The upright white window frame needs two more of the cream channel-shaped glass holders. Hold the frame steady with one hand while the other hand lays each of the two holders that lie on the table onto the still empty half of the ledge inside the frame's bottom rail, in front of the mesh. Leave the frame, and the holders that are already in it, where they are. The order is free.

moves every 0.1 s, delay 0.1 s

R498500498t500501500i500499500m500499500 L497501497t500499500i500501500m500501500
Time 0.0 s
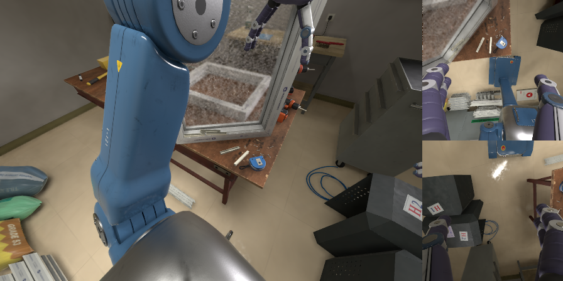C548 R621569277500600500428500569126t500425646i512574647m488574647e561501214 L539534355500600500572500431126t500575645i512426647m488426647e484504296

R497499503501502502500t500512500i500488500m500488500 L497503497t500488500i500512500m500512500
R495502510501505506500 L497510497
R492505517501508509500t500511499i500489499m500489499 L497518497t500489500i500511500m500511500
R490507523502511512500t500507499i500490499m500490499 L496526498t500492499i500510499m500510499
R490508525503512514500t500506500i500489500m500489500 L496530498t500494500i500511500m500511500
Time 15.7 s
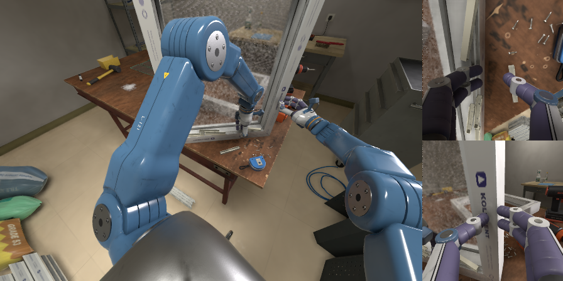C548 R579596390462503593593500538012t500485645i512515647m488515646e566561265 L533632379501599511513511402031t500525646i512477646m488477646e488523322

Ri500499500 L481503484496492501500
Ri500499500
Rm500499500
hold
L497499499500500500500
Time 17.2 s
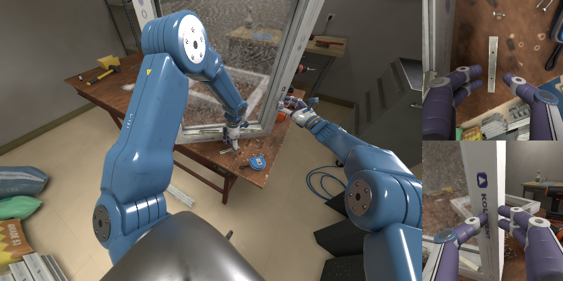C549 R578596390463503593593500537014t500484645i512516647m488516647e566560265 L521644367500600500533500406031t500525646i512477646m488477646e478522326

hold
Ri500497500 L496498499500499500500
Ri500497499 Lt500498500i500501500m500501500
Rm500497499 L496503499t500497499
Ri500496499 L496509499t500493498i500504499m500504499
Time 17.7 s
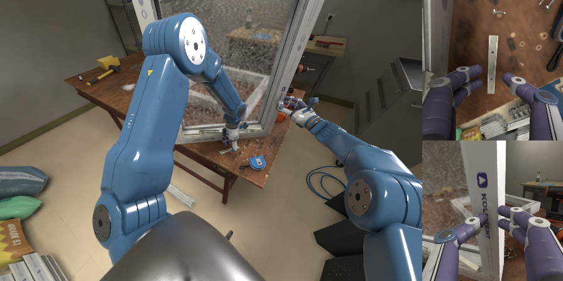C548 R578596390463503593593500537014t500484645i512516647m488515647e566560265 L521645367501600500534500406029t500523646i512477646m488477646e478524327

Rm500497499 L496512499t500497499i500502500m500501500
Ri500496499 L496510499t500495499i500504499m500504499
Rm500497499 L496506499t500500501i500501500m500501500
Rm500497499 Lt500503501i500500501m500500501
Li500499501m500499501
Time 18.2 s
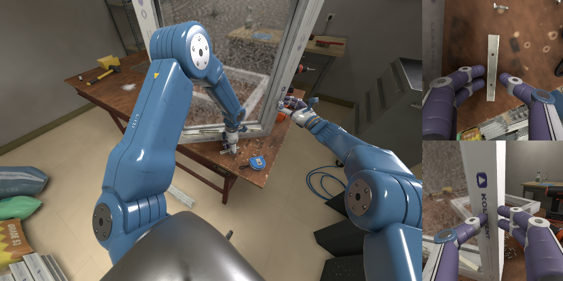C548 R578596390463503593593500537014t500484645i512515647m488515647e566560265 L520650367500600500534499406022t500519645i512480646m488480646e480526328

Lt500500501i500500501m500500501
Lt500496500i500505500m500505500
Ri500496498m500496499
Lt500495500i500506500m500506500
Lt500495500i500506500m500505500
Ri500495499 Lt500495500i500505500m500505500
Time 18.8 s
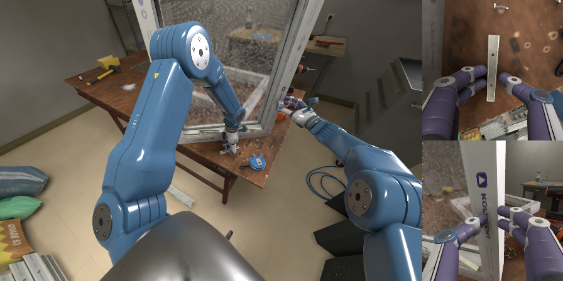C548 R578596390463503593593500537013t500484645i512515646m488515647e566560265 L520650367500600500534499406015t500517645i512484647m488484647e480526328

Lt500495500i500506500m500506500
Lt500499500i500501500m500501500
Lt500495498i500504498m500504498
Lt500491496i500507497m500506497
Lt500488495i500509496m500509496
L497490500501501500500t500489495
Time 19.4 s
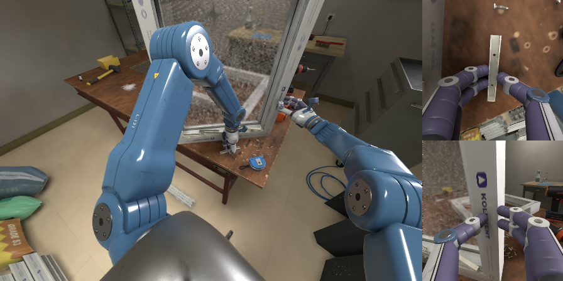C548 R578596390463503593593500537013t500484645i512515647m488515647e566560265 L520650367500600500534500406010t500514646i512487647m488487647e480526329

L497475501502502501500i500509497
L498465506503505501500
L499462511504509501500
L501469517506513501500
Ri500495498 L502480520507516501500
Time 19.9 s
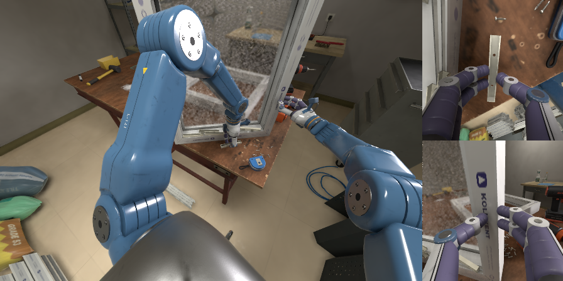C548 R578596390463503593593500537013t500484645i512515647m488515647e566560265 L522636370500600505524505403009t500513645i512488647m488487647e476519323

L503488523508517501500
L503493525508517501500
Rm500496498 L502497522507515501500
L501500517505511501500
L499500509503506501500
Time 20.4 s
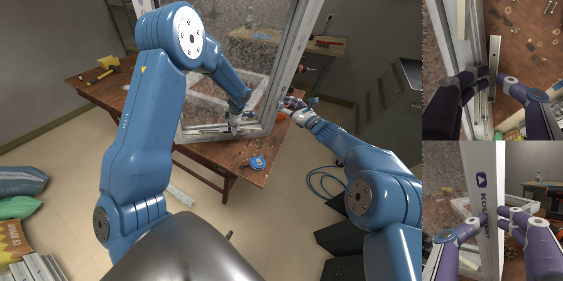C548 R578596390463503593593500537013t500484645i512514647m488514647e566560265 L525631382501599516497516401009t500513645i512488647m488487647e477520324

L497499503502503500500
hold
Rm500497499
hold
hold
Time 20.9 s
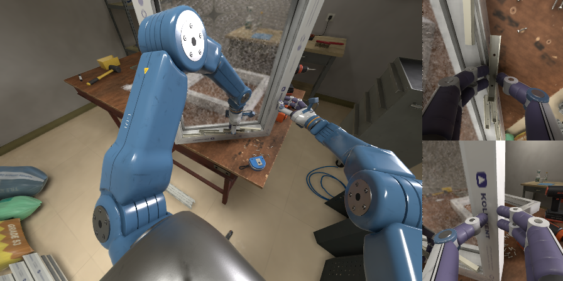C548 R578596390463503593593500537013t500484645i512514647m488514646e566560265 L525632385502598519491519402009t500513645i512488647m488487647e477521325

hold
hold
hold
Ri500497499m500499500
Rt500501500
Ri500498500
hold
Ri500498499 Li500510496
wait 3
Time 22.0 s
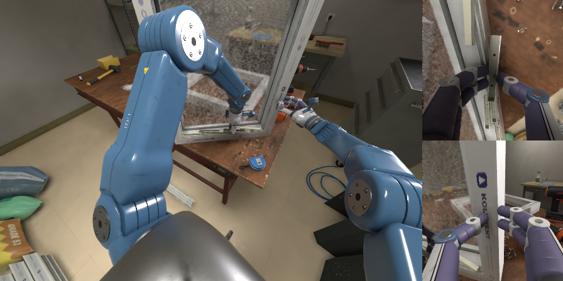C548 R578596390463503593593500537013t500485645i512515647m488515647e566560265 L525632385502598519491519402009t500513645i512488647m488487647e477521325

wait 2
R492501492 L494500506
R493501492 L493502513
L493505515
L494507514
L495507509
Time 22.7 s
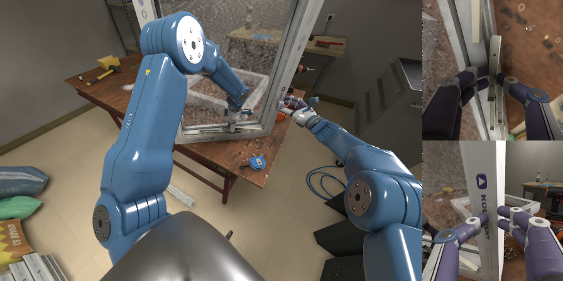C548 R579595391462503593593499538013t500485645i512515646m488515647e566561265 L524633389502598518491519402009t500513645i512488647m488487647e477524328

L495507504
L496507500
L496508499
hold
hold
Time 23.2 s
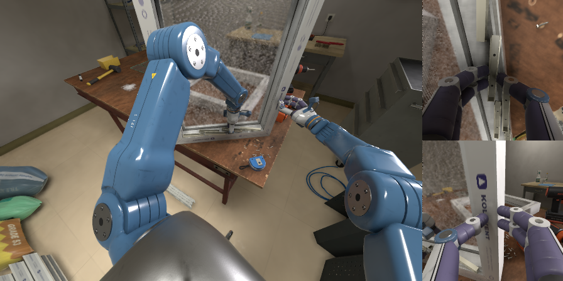C548 R579595391462503593593500538013t500485645i512515646m488515647e566561265 L524637392502598519491519402009t500513645i512488647m488487647e478527330

hold
Lt500492497i500507497m500506498
Lt500497499i500503499m500502499
Lt500501500i500499500m500499500
Lt500503500i500497500m500497500
Lt500504500i500495500m500496500
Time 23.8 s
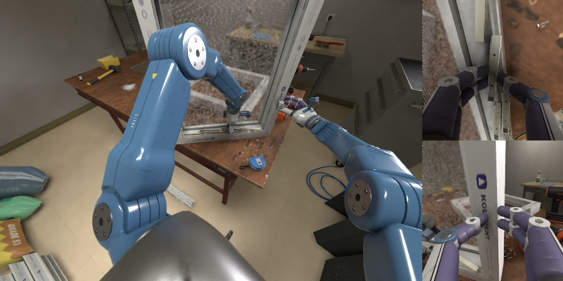C548 R579595391462503593593500538013t500485645i512515646m488515647e566561265 L524638392502598519491519402011t500515646i512487647m488486647e478527330

hold
hold
Lt500502500i500499500
L496498499t500502500
L496490498
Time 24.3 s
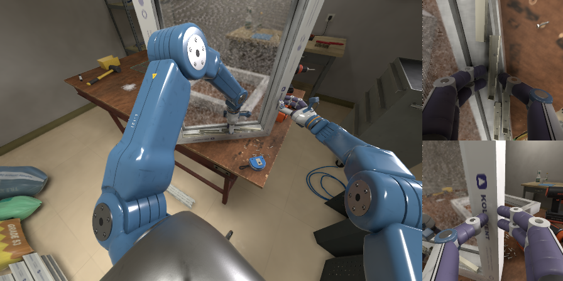C548 R579595391462503593593500538013t500485645i512515646m488515647e566561265 L524638392502598519491519402018t500518645i512483647m488483647e478527330

L497481495i500499500
Rt500499500i500500499m500501500 L496477484
Rt500495500i500504500m500505500 L495479473
Rt500492500i500507500m500507500 L495483464
R494503490i500507501 L495487457
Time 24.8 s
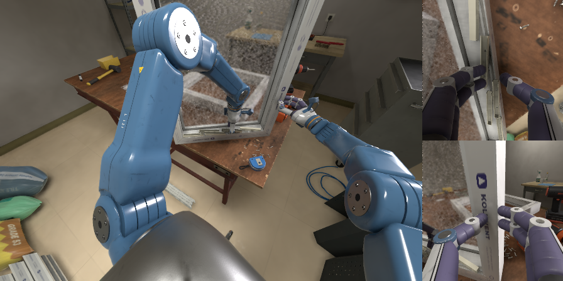C548 R578596391462503593593500538017t500483645i512517646m488517647e566561265 L524629384503598519491519402020t500519645i512482647m488483647e475520325

R499500481 L495488454i500501500
R506497470500501500500i500502500 L495488455
R509497461 L495490462
R510500457 L495493471
R509501464 L496496485
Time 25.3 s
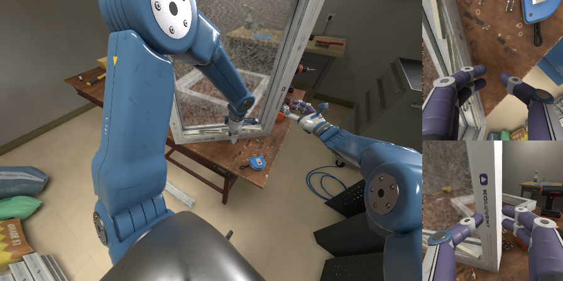C548 R584596378464503593593500536028t500477645i512522646m488522647e567548262 L523623362502598520491520402020t500519645i512483647m488483647e475507309

R507500475 L497499495
R502500486
hold
hold
hold
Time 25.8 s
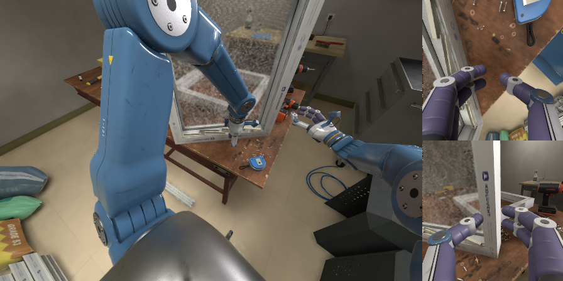C549 R586596371463504593593500537028t500477645i512522646m488522647e568544259 L522623360502598519491519402020t500519645i512483647m488483647e475507308

hold
hold
L498499500
R497498498 L499499500
hold
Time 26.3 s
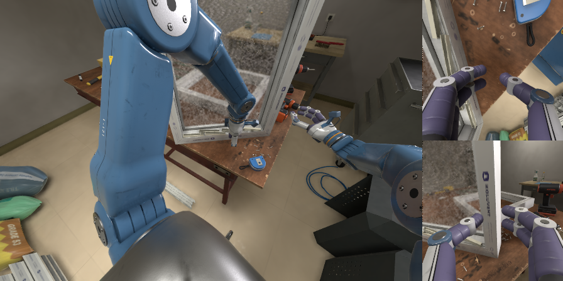C548 R586596371463504593593500537028t500477645i512522646m488522647e568544259 L522623360502598519491519402020t500519645i512483647m488483647e475507308

hold
hold
L497499499
hold
hold
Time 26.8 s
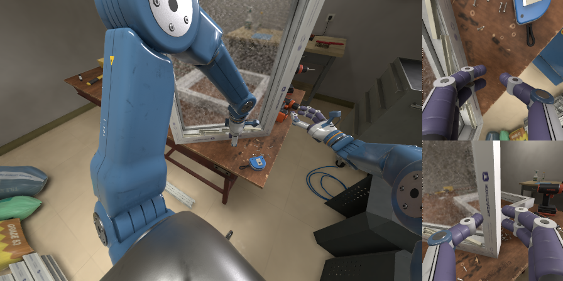C548 R587596371463504593593500537028t500477645i512522646m488522647e568544259 L523623360502598519491519402020t500519645i512483647m488483647e475507308

hold
hold
hold
